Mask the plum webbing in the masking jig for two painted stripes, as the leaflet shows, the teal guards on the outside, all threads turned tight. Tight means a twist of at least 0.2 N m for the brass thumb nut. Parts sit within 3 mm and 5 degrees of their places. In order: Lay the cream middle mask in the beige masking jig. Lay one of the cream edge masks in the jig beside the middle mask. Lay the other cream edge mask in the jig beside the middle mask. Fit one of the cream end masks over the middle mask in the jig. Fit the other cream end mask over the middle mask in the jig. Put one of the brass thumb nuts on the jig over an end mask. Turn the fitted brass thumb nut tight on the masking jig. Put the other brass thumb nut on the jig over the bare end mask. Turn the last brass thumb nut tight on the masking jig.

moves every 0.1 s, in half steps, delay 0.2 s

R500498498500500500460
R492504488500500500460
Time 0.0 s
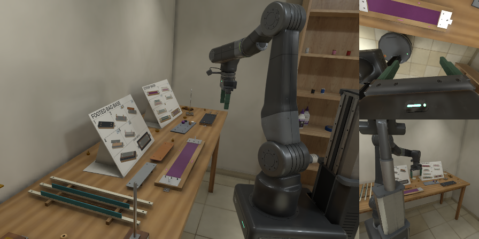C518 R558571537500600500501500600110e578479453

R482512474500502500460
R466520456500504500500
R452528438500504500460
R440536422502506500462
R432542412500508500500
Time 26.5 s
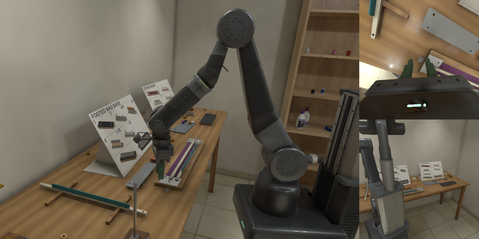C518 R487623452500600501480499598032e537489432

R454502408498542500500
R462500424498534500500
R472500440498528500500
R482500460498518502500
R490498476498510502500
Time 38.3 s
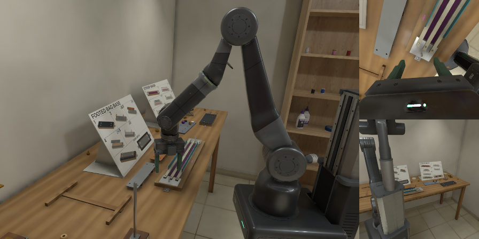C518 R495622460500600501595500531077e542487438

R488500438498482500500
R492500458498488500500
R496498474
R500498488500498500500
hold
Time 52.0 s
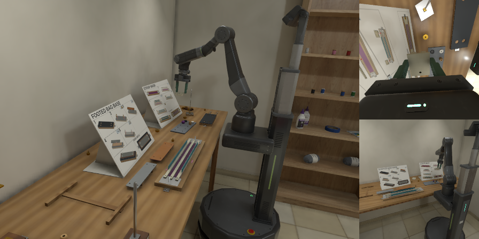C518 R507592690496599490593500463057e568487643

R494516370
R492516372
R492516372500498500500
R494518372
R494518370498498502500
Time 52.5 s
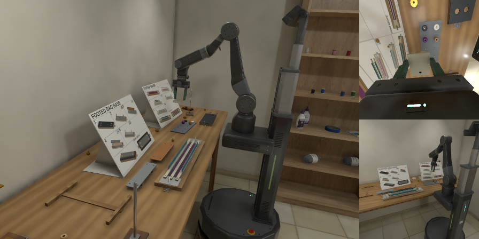C518 R505597655496599490594500465057e572483628

R492516370
R492516372498498500500
R492516372
R492518372
R492518372
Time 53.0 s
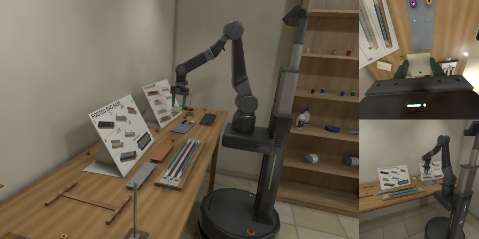C518 R503602621496599490594500466057e574482616

R490518372498498500500
R490516372
R490516372
R492516372498498502500
R492518372
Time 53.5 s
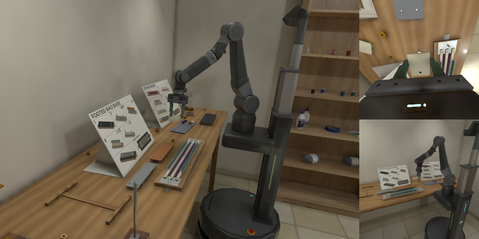C518 R501607587497599490594500467057e570484603

R490518370498498500500
R490518370
R490516372498498500500
R490516374
R490518374
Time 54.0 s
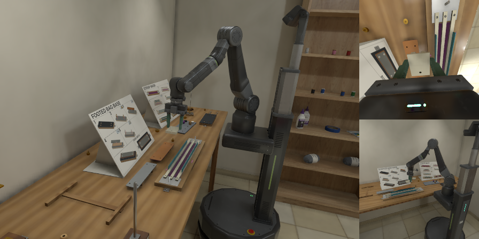C518 R499612552497599490595500469057e564490587

R490518372498498500500
R490516372
R490516372
R492516372500498502500
R492518374
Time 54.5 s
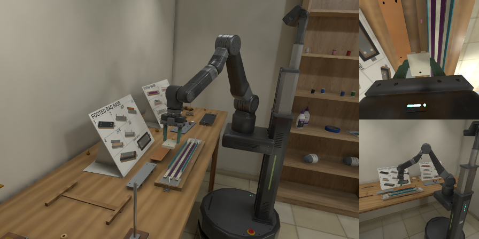C518 R496617518497599489595500470057e560501568

R492516380498498500500
R492516396
R494514412
R496516432
R498516448
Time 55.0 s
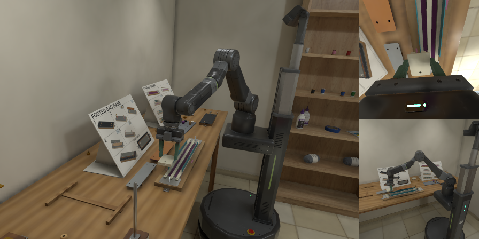C518 R494622486497599489596500471057e557517549

R498516470
R498514486
R500508498
hold
R502498502
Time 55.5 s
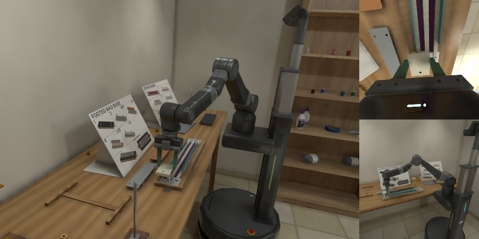C518 R494626476497599489596500471057e555527541

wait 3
R500498504
hold
R500498504
hold
hold
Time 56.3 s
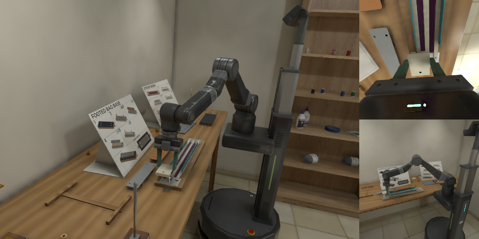C518 R493626476497599489596500471057e555527541

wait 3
R516496496
R530496492500498500500
R534496492
R528500494
R516510498
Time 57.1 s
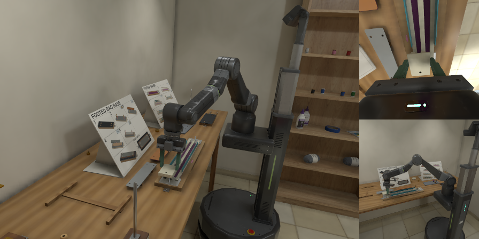C518 R497626475497599489596500472057e557526541

R506518500
R502522500
R502522500
R502520502
R500516502
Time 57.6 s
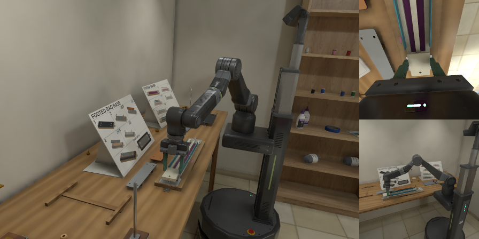C518 R500630474497599489596500472057e558527540

R500508502
hold
hold
R502500502500500500510
R502500502500500500509
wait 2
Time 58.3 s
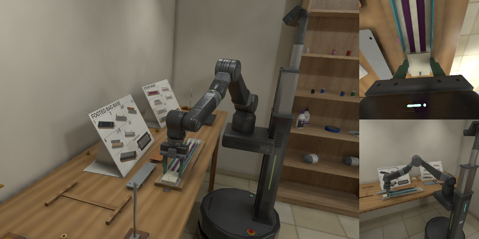C518 R500633474497599489596500472057e558528539

R500488500
R500470500
R500456506
R500454514
R498462532500496500510
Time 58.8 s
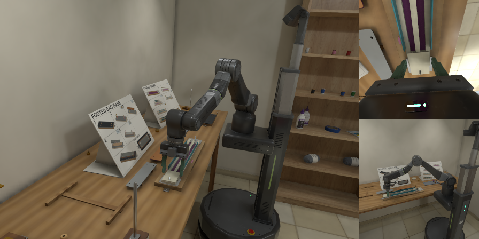C518 R500631474497599489596500472066e558527539

R494472560502494500500
R488478588502492500500
R484484608502490500500
R484490620504488500500
R484492624504488500500
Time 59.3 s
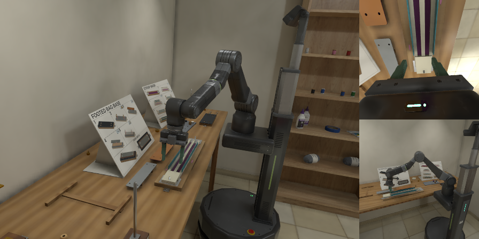C518 R498622486497599490597500476072e559517548

R484492624504490498500
R484492624504490498500
R486492624504488500500
R486492624504488500500
R484492624504488500500
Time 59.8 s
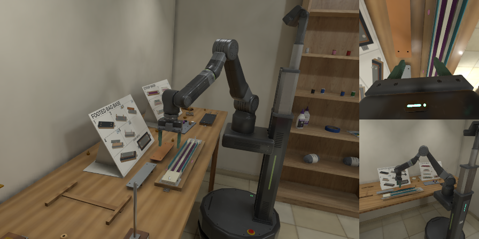C518 R494620515499600492599500485076e556505564

R484492624504488500500
R484492624504488500500
R482492624504488500500
R480494624504484500500
R474494622504480500500
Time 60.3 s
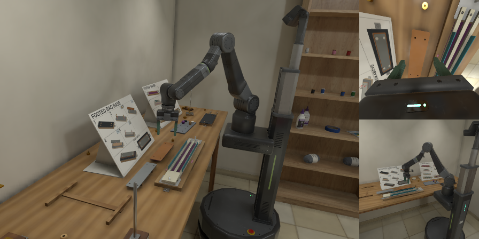C518 R489618552500600494600500498076e554498580

R466496618504476500500
R460498616504470500500
R448500610504458502500
R432502602504448502500
R418506588504438502500
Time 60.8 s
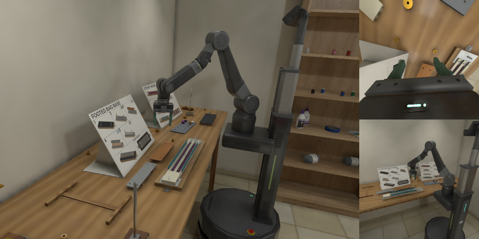C518 R480617584501600497598500518076e549497594

R406512576502432502500
R402512566502438502500
R404512564502452502500
R416510558502472502500
R430510552502494500500
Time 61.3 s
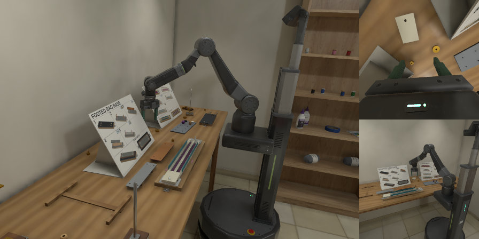C518 R458620606500600499575500567076e533507604

R444514544500506500500
R458520534500508502500
R474524522500506502500
R490522508
R498514502
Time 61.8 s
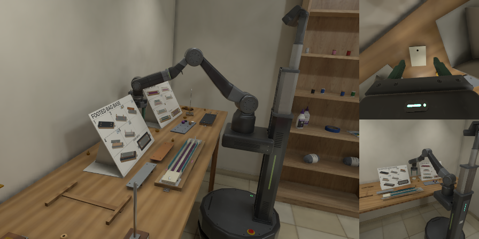C518 R440623618501600500568499573076e520521610

hold
hold
R504498502
hold
hold
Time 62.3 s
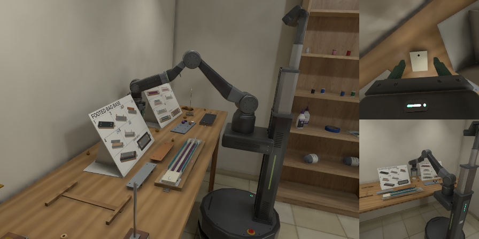C518 R438627620500600500569500572076e518524610

R502498500
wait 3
R500516502
R498534502
R498546500
R500548498
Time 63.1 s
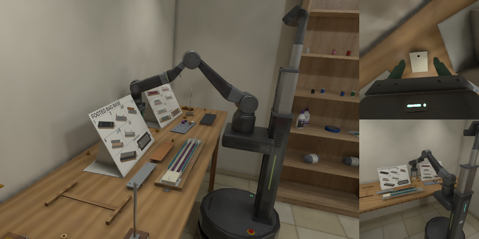C518 R438630620500600500569500572076e518524610

R502540500
R502528500
R502512502
hold
hold
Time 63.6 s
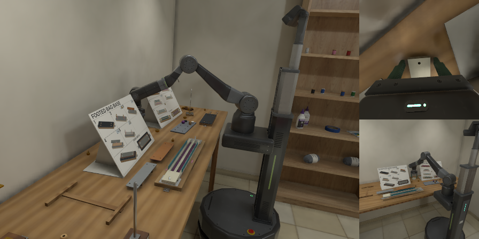C518 R437640620500600500569500572076e514530610

R502498500500500500460
R502498500500500500460
R502498500500500500460
R502498500500500500460
R502498500500500500490
R502498502500500502490
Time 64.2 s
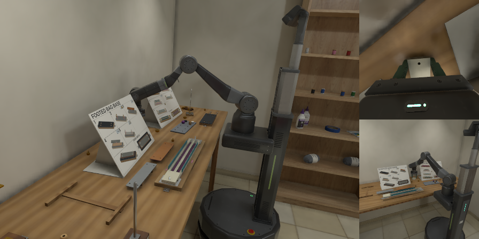C518 R437640620500600500569500572058e514531610

R502498502500500502490
hold
hold
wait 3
R502478500
R502456500500500500500
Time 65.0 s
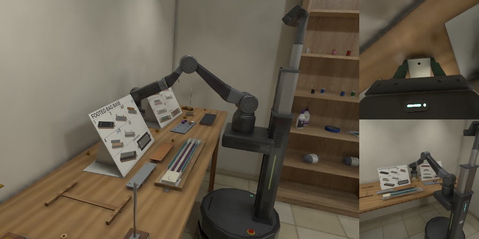C518 R437640620500600500569500572058e514531610

R504432500
R510426496500494500500
R526434486500482500500
R544452476500472500500
R558474472500474498500
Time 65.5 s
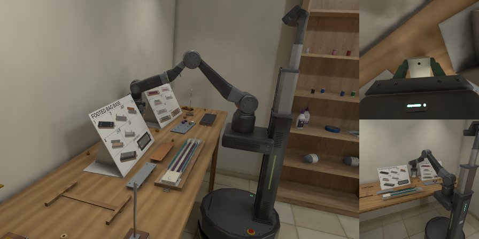C518 R438627619499600500567500574058e518524610

R568490468500484498500
R584498464500506500500
R602498458500526500500
R614498456500540500500
R618498454498550500500
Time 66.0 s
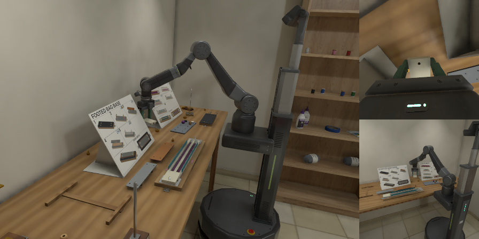C518 R456622610500600500560500580058e530510606

R620498454498558500500
R620498456500562498500
R620498456500564498500
R618498456500566500500
R616498458498566500500
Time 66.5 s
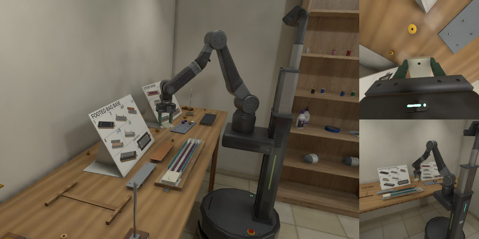C518 R488622598500600501591500542058e548496600

R610500460498562500500
R596502466498554498500
R578506472500544498500
R560512478500534498500
R546518484500526500500
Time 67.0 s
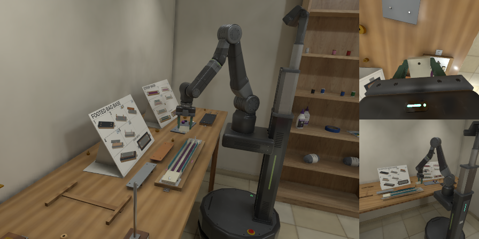C518 R514623588499600500600501492058e565487596

R526520492498514500500
R512518496498506500500
R502510500
hold
hold
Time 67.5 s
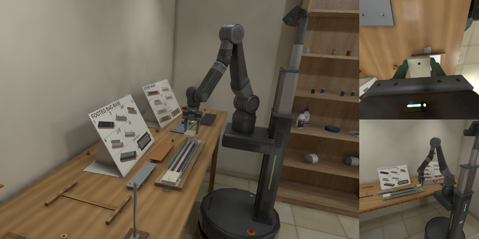C518 R524627584500600500596500472058e567487592

R502500502
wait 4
R510498492
R522498482
R528498476500498500500
R526500478
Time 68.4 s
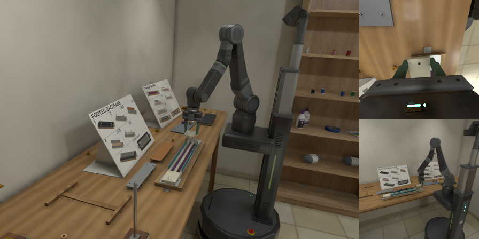C518 R525628584500600500596500472058e567487592

R518504484
R510508490
R506514496
R502520500
R500522502
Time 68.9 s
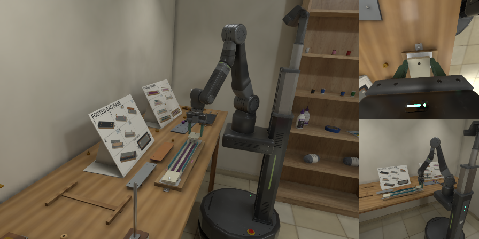C518 R530629579500600500596500473058e570487588

R500520502
R502516502
R502514502
hold
hold
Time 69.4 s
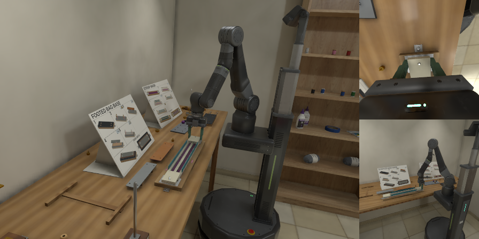C518 R530634579500600500596500473058e565490585

hold
R502500502500500500510
R500500502500500500509
hold
hold
hold
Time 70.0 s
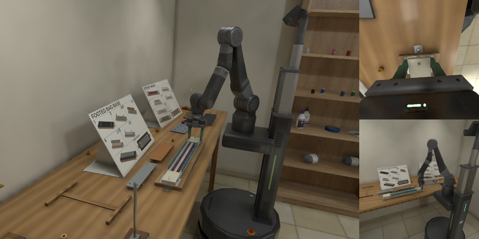C518 R530635579500600500596500473063e564491584

hold
R502488500
R502470500
R502456506500498500500
R500452514500494500500
R498456536500482500479
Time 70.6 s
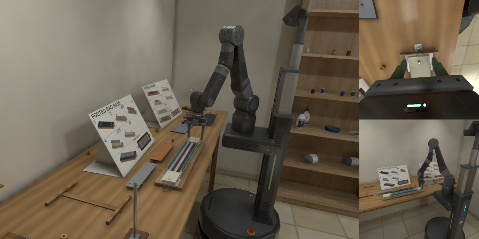C518 R530631579500600500596500473067e567489586

R494466566500468500500
R490478594500454500500
R488490612500442500500
R488496622502436500500
R488500624502436500500
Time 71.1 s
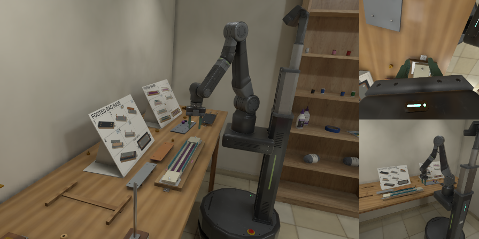C518 R529623591500600500600500495048e574483598

R490500624502436500500
R488500626502436500500
R488500626502436502500
R488500626502436502500
R488500626502434500500
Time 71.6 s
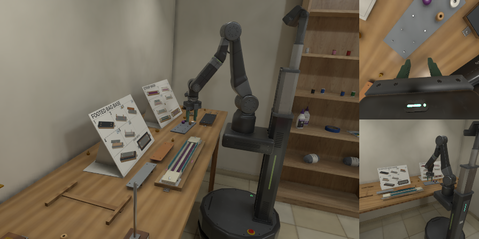C518 R525622627500600499583500556046e570483613

R486500626502434500500
R488500624502436500500
R488500624502436500500
R488500622502436500500
R488500618502438500500
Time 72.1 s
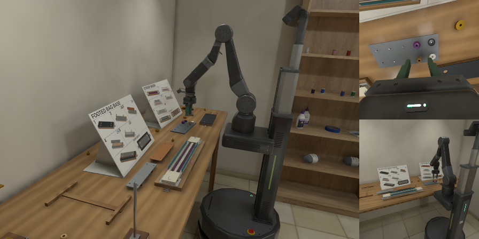C518 R521622660500600499537501593046e564486629

R490502606504446500500
R492506590504454500500
R494510570502462500500
R494516554500472500500
R496518534502482500500
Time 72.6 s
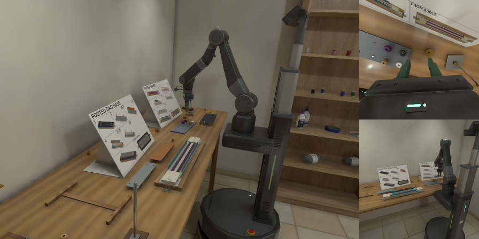C518 R519623688500600500488500599046e559492645

R498518516502490500500
R500514504
hold
hold
hold
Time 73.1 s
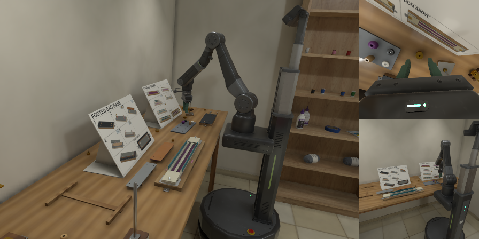C518 R518627695500600500476500597046e555496651

hold
hold
R502500496
hold
R502498496
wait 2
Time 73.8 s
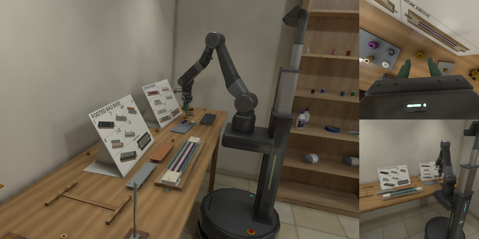C518 R518628694500600500476500597046e555496651

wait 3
R500516500500494500500
R500534502500488500500
R500546502500488500500
R502546502500492502500
R502538500500496502500
R502528498
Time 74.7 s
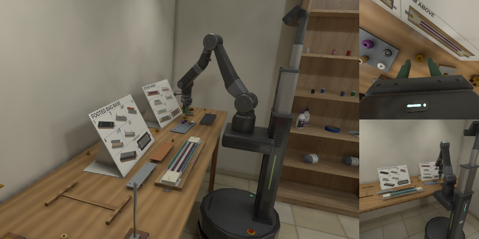C518 R517634695500600500470500595046e551499653

R502514498
hold
hold
R500498498500500500460
R500498498500500500460
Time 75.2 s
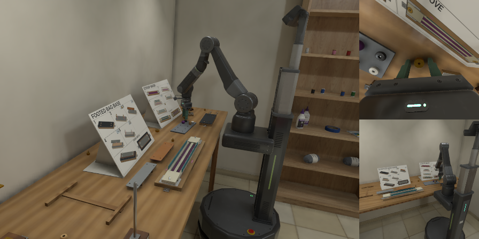C518 R518640695500600500468500595046e548503656

R502498500500500500460
R502498500
hold
R500498498502500500469
hold
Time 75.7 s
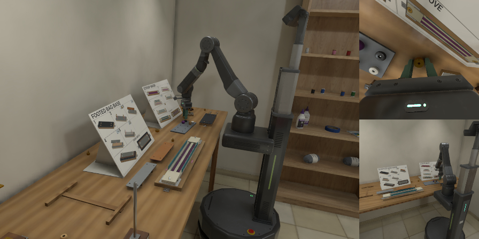C518 R518640695500600500468500595026e548503656

R502498498500500500500
hold
hold
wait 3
R500478498
R500458498
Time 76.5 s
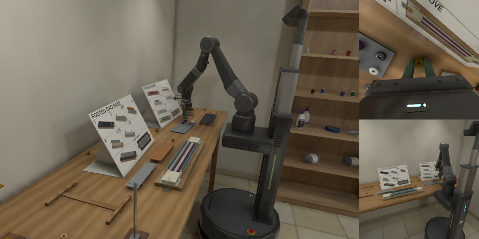C518 R518640695500600500468500595025e548503656

R502440496500498500500
R502434490500492500500
R504440468500474500500
R508452442500456500500
R510468416500436500500
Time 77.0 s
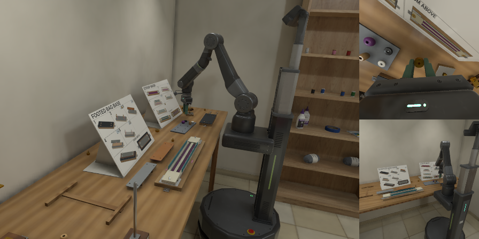C518 R518629694500600500466500594025e554497651

R512482400500422500500
R512492392500416500500
R512496392500416500500
R512498392498416500500
R514498392498416500500
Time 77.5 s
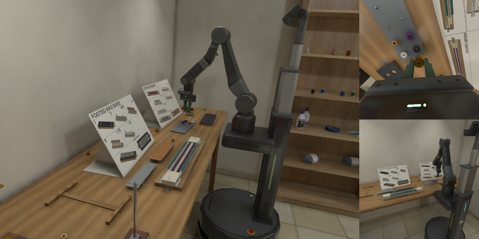C518 R520622672500600501419500558025e562488636

R514498392500416500500
R512498392500416500500
R510498392498416500500
R512498394498414500500
R512496394498414500500
